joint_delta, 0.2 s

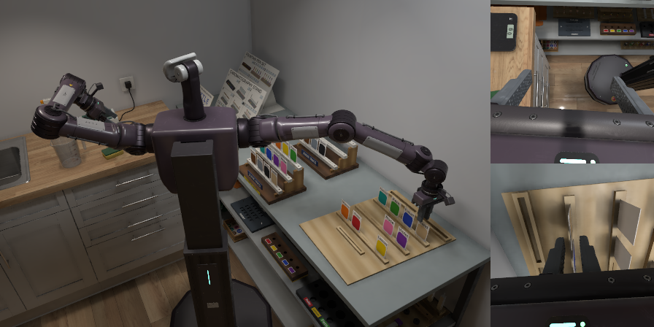R joints 51 113 -135 41 -17 63 36, -115 -819 119, 0 1 -100, -37 93 1, 20. L joints 42 131 -35 117 -54 66 50, 332 379 360, 22 -60 -77, -94 -35 0, 110. Torso joints 777. Base. Camera -1214 -172 1162, 82 0 -57, -3 -100 -5

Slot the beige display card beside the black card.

R509497492497501499500500 B500500500
